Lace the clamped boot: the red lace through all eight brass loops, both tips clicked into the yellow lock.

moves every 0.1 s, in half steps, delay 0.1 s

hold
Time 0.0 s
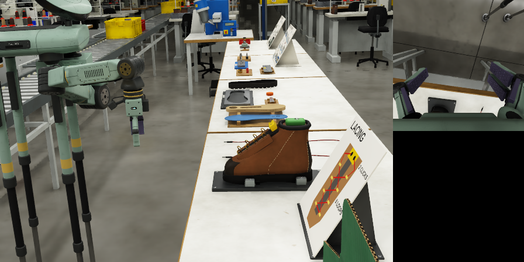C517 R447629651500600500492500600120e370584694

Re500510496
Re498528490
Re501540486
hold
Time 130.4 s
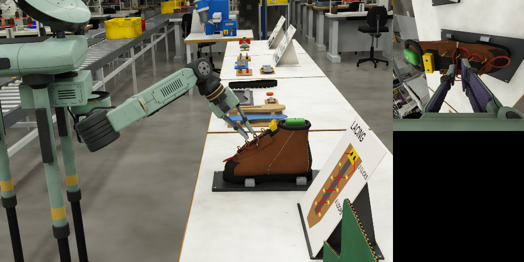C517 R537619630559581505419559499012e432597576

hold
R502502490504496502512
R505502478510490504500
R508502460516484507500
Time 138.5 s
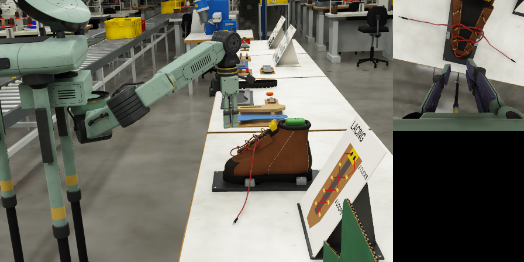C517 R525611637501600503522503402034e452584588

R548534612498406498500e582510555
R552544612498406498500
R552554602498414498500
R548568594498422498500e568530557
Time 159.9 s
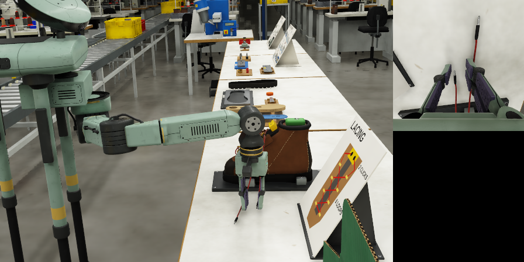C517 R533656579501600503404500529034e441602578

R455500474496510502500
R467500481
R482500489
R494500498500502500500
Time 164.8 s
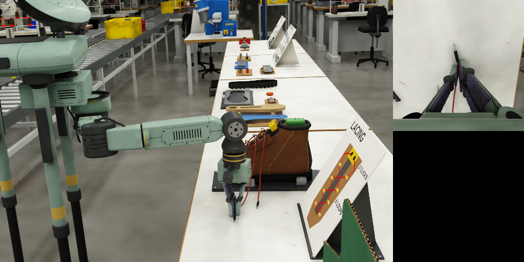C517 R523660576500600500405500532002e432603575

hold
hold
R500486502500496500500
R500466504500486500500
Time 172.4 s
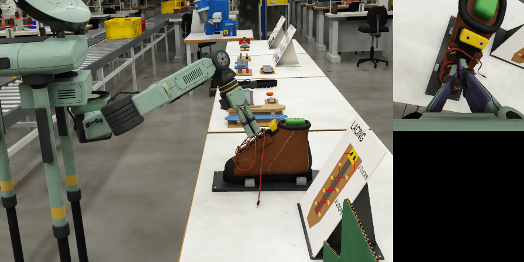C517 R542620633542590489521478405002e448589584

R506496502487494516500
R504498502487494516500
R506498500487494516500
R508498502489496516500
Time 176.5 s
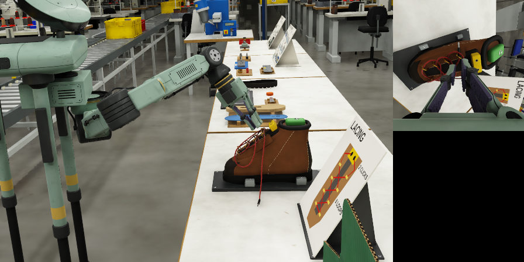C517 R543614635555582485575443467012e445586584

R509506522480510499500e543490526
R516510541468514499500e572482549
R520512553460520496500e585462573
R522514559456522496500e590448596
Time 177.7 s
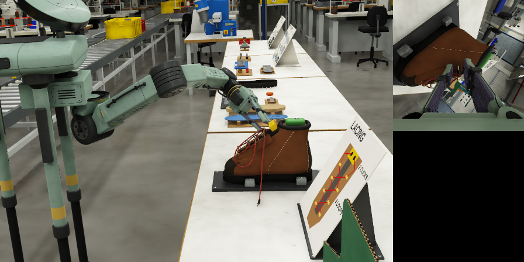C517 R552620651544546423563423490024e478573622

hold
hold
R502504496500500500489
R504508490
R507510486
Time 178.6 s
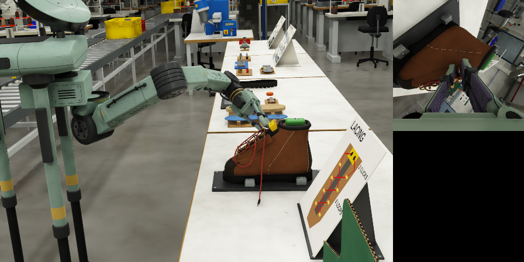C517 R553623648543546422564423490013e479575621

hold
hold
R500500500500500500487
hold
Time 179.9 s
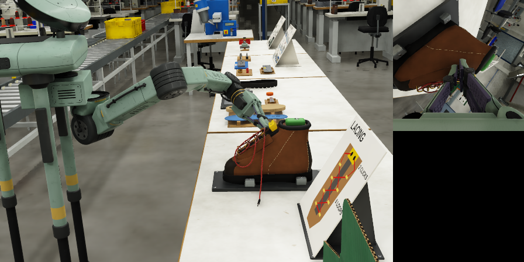C517 R554622647544545422563423491003e479575621

R499502516504500502500
R499500534508496508500
R494500550511490514500
R488512560519484527500
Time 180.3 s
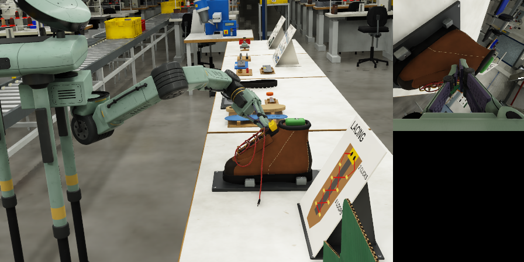C517 R554622651543549424567426490003e479575622

R486528561527474539500
R482542561532468549500
R480550561536466551500
R480558563536466551500
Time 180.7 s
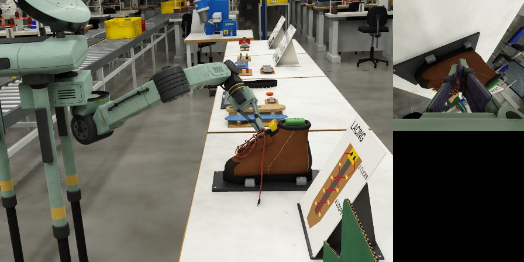C517 R550630666536577447589455494003e481579621

R478566565536466551500e522562489
R477576569532470545500e528568499
R477586573530472541500e532574507
R478586563525476535500
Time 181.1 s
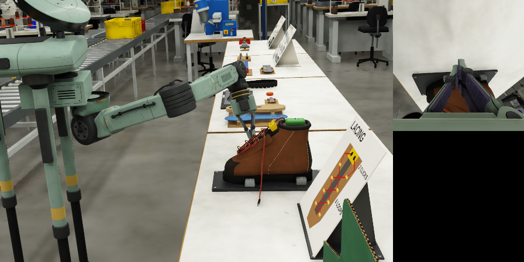C517 R545645680515595473599487509000e486593621

R482572543521480529500
R491546516513488517500
hold
hold
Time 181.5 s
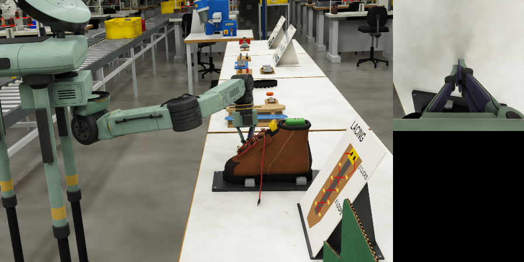C517 R542656685504598483598499518000e489600621

R500500500
hold
R500500500
hold
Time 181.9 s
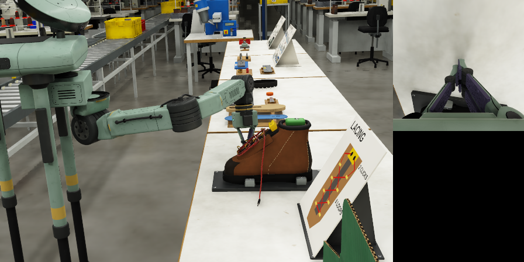C517 R542656685504598483598499518000e489601621

hold
hold
hold
hold
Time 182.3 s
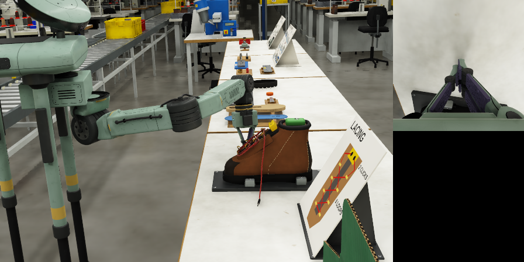C517 R542656685504598483598499518000e489601621

hold
hold
hold
hold
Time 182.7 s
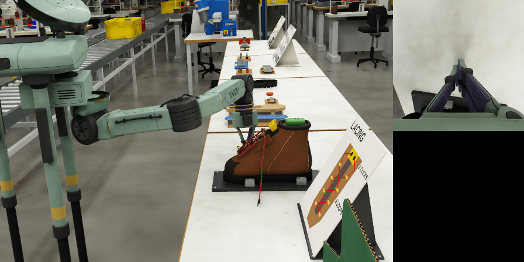C517 R542656685504598483598499518000e489601621

hold
hold
hold
hold
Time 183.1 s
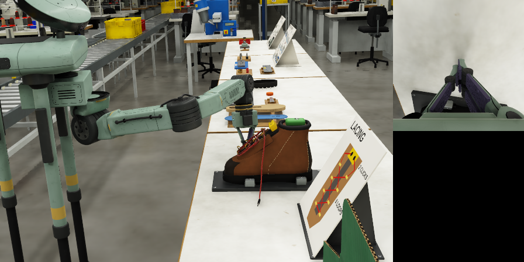C517 R542656685504598483598499518000e489601621

hold
hold
hold
hold
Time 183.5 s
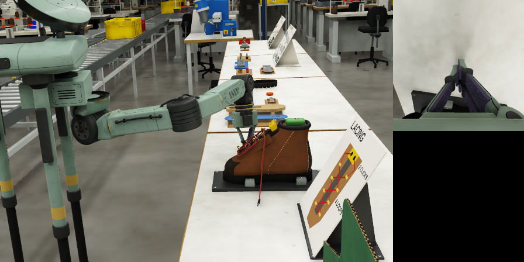C517 R542656685504598483598499518000e489601621

hold
hold
hold
hold
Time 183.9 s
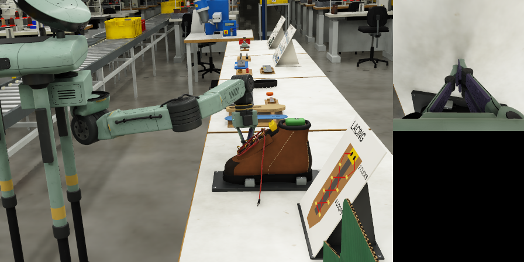C517 R542656685504598483598499518000e489601621

hold
hold
hold
hold
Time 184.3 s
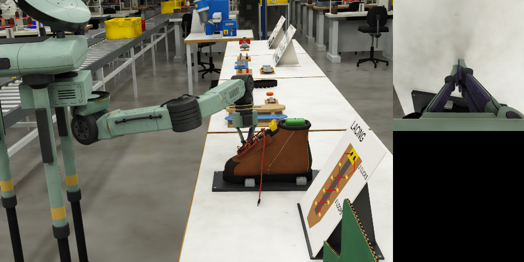C517 R542656685504598483598499518000e489601621

hold
hold
hold
hold
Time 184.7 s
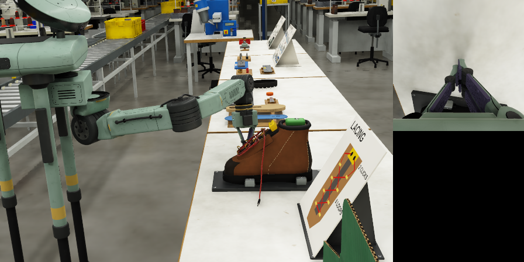C517 R542656685504598483598499518000e489601621

hold
hold
hold
hold
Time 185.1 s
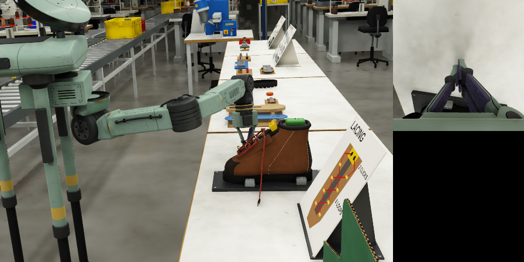C517 R542656685504598483598499518000e489601621

hold
hold
hold
hold
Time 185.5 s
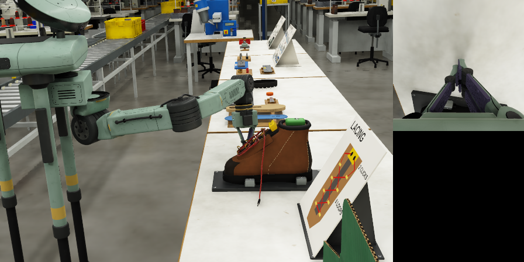C517 R542656685504598483598499518000e489601621

hold
hold
hold
hold
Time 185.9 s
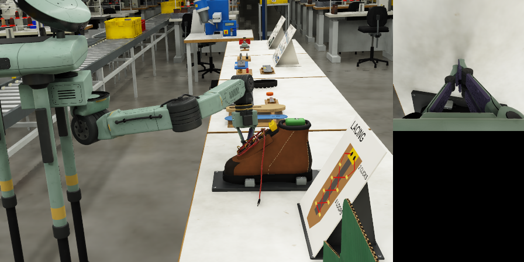C517 R542656685504598483598499518000e489601621

hold
hold
R494480496500508500534e494474500
R488454492502520500500e486450497
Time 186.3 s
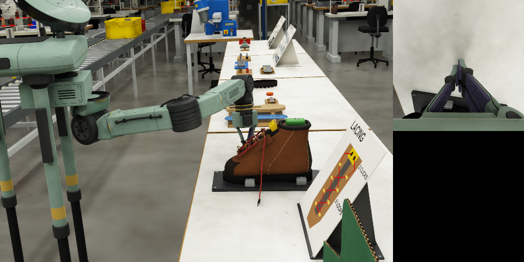C517 R542655685504598483598499517000e489601621

R481422481502536500500e478438493
R475400471504548502500
R470390459504554502500
R464392447504558500500
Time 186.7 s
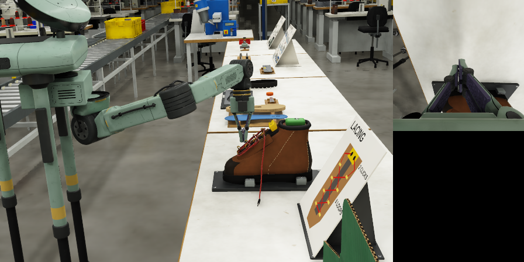C517 R537635679498599485599500484007e482586618

R460404434506560500500
R459412422510564500500
R459422410520570499500
R462438406528570495500
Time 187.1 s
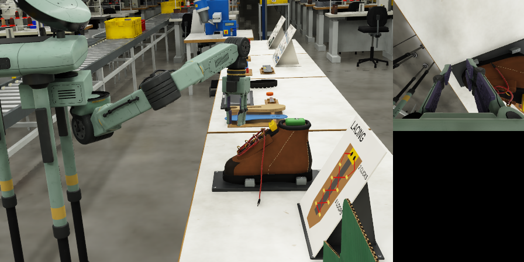C517 R530618666494600493585501447034e473579610

R468452399538570493500
R470460391546570492500
R474474387550564490500
R480486383552558488500
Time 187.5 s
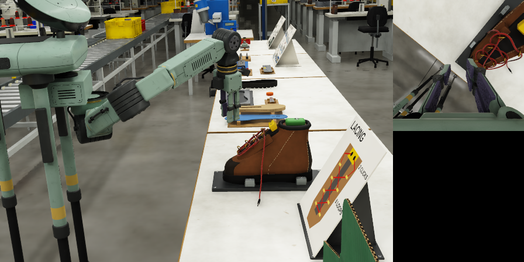C517 R523608644504597523549518415034e452581590

R487500379557548484500
R495514380557536478500
R506536390557520472500
R515552409557506468500
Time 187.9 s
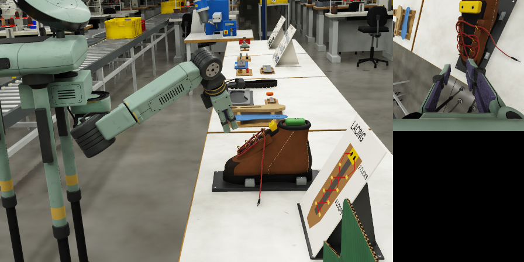C517 R522609619527578556527549417034e428600574

R522562439549496468500
R527564467541490470500
R528558499525492479500
R525552517514496489500
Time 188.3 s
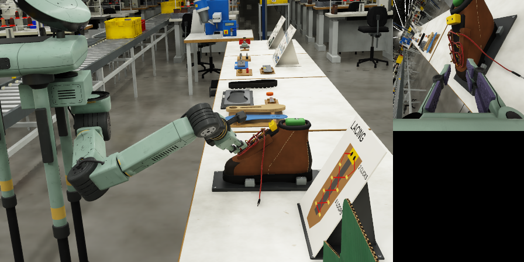C517 R527622608539547579542568439034e423631572

R519538521
R511524514
R506514508
R504506504
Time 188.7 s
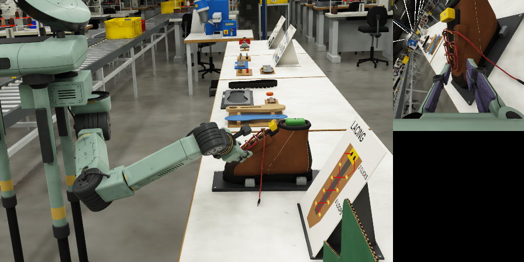C517 R530629611539543581545569443034e425640575

hold
R500500500
hold
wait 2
R504504508506496498482
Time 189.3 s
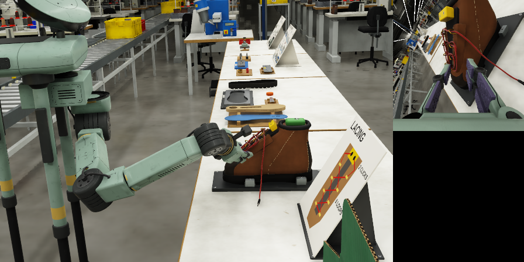C517 R531629612539543581544568442034e425640575

R507508516510492498500
R511512522514490499500
R511512524514490499500
R509510522
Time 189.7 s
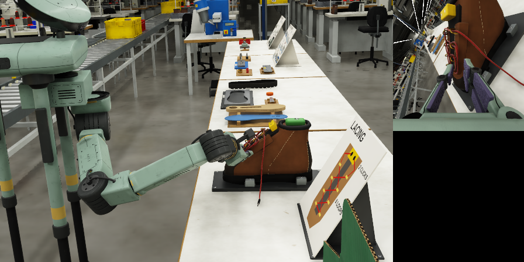C517 R532631615535536586548572450018e428643576

R507508518
R505504514500498500500
R504504510
R502502504500500500500
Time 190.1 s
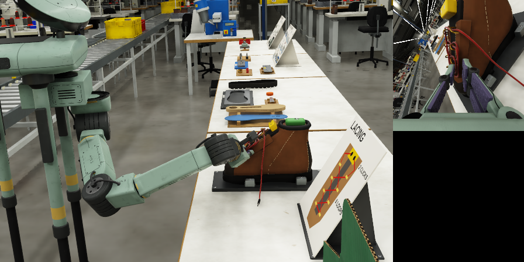C517 R533632619533534588549573453016e430645577

hold
R500500500
R500500500500500500484
hold
R500500500
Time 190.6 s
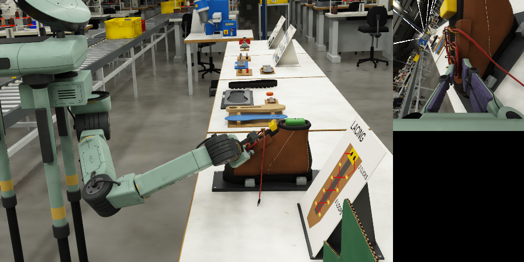C517 R534633619533534588549573453016e430646578

hold
hold
hold
hold
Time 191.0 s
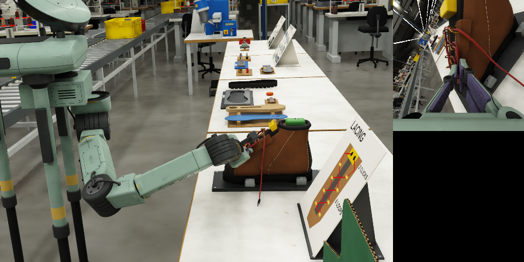C517 R534633619533534588549573453003e430646578

hold
hold
hold
R498496500500500502500
R494494502502502504500
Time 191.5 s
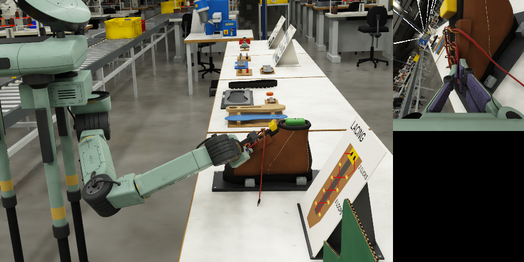C517 R534633619533534588549573453002e430645577

R490488502504504508500
R488486502506506512500
R490482502509508522500
R492482502515512535500
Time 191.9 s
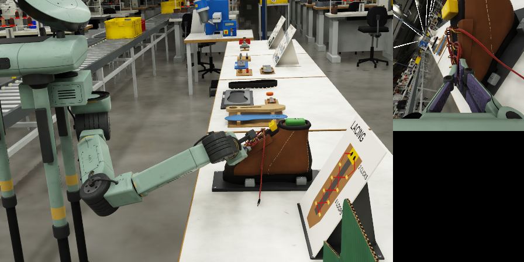C517 R532630619534534588544577453002e428644577

R494478500520520551500
R498476500526524561500
R502478498527526569500
R506482496529528573500
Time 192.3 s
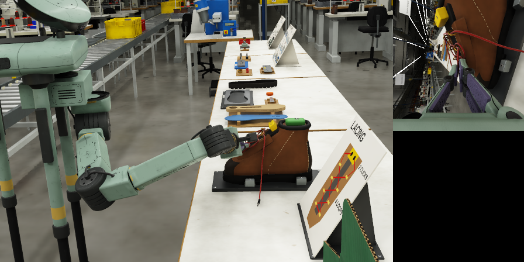C517 R531626620533534588509592461002e426638575

R508484492531532577500e492444490
R510484490533534583500e494438492
R512484488533534583500e498440494
R514486489535534585500e504442496
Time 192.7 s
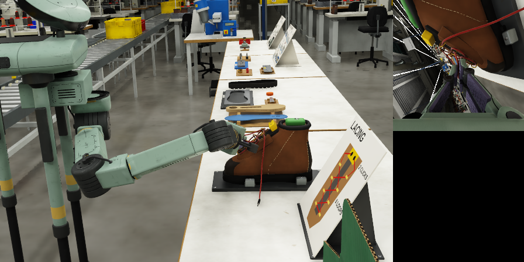C517 R532622618533534588451586485002e425627573

R514490489533532581500e506446496
R516492489533532581500e508446500
R517498487531532577500
R517504485531532577500
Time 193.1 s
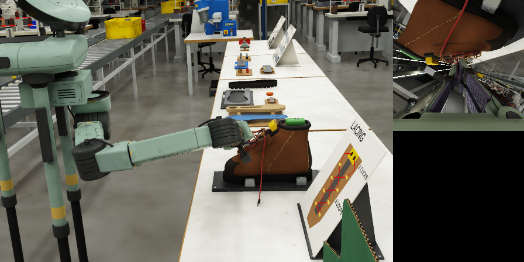C517 R535620616533534588411541518002e427615572

R517506485531530577500
R519506487529528575500
R514504491524522559500
R508502492516516541500
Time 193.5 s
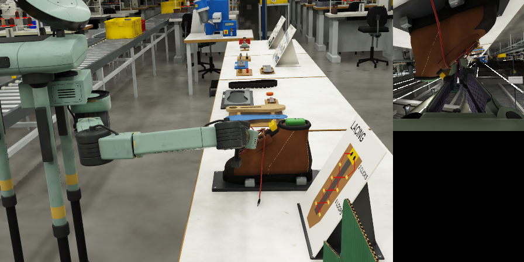C517 R539621613533534588410483540002e430606573

R504502496507510520500
R502500498502504508500
hold
hold
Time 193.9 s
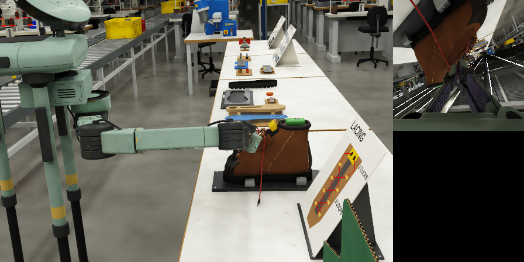C517 R540621612533534588419463545002e431604574

hold
hold
R500500500500500500514
hold
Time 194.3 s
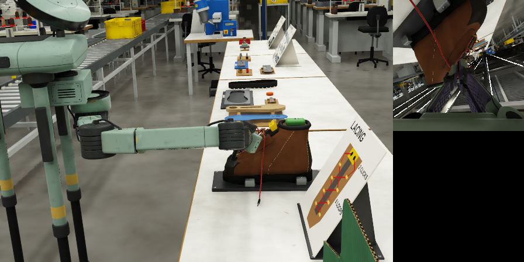C517 R540621612533534588419463545004e431604574

hold
hold
hold
R498498496
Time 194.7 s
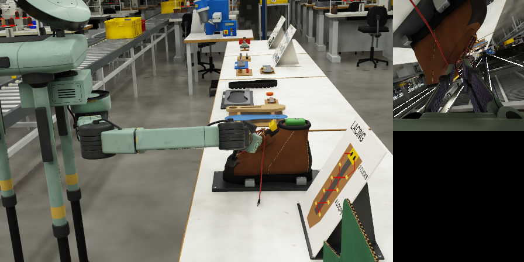C517 R540621612533534588419463545017e431604574

R494494490
R489486478500500498500
R483478469498498494508
R471468471485492483500
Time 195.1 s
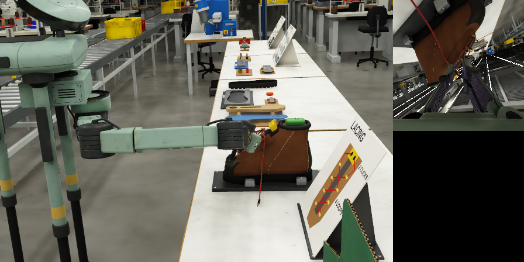C517 R539620610533534588419463545016e430603574

R461458482469484469500
R456454496452476456500
R459460514438470450500
R467470529432462451500
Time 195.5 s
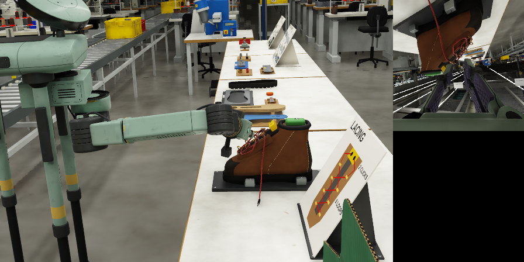C517 R532612606533545583409490541025e424597574

R471476537430456455500
R476480547429448459500
R482486553433444465500e511466516
R488490564433438471500e538490511
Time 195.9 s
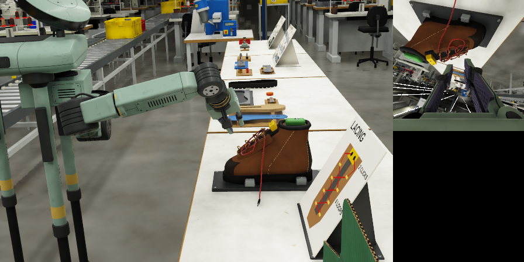C517 R525607613530571564407536505025e419585577

R491496566437434478500e556496512
R497498572439430484500e575494517
R503504574442426492500e585480529
R509508576446422498500
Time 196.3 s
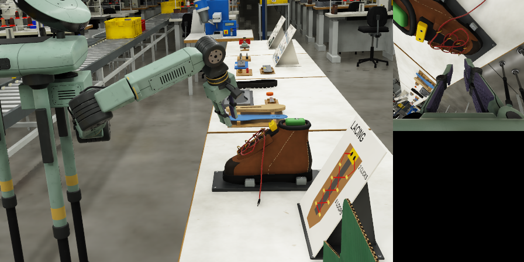C517 R523605626521590538427540444025e430583580

R511512576450420504500
R515516577452418510500
R519520571456420512500
R523522567457418512500
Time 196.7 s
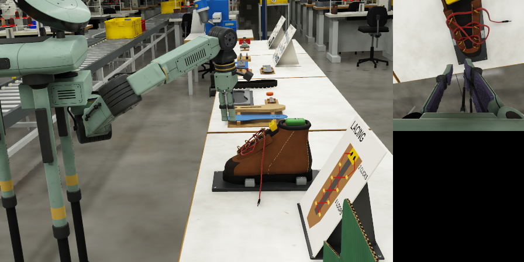C517 R525608643505599509474510404025e450576592

R526524563456416512500
R528526557455416514500
R530528551457418518500
R532532545457420524500
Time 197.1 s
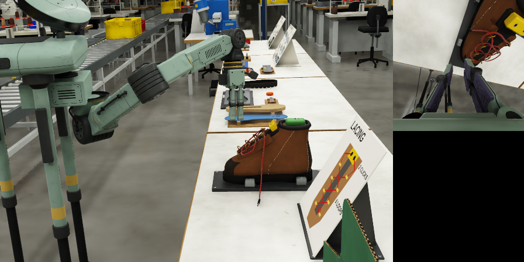C517 R530612656500598478533479408025e467572608

R535534539457420530500
R537536533457422538500e551494590
R537538525456428542500e538486594
R537538515454432546500e532486595
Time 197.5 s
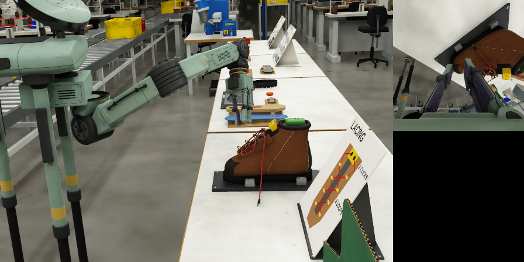C517 R537620664501586449581469450025e479572626

R536540507456440548500e529498587
R538544497456452544500e529508581
R539548487455468532500e527518575
R535548475457482516500e526524563
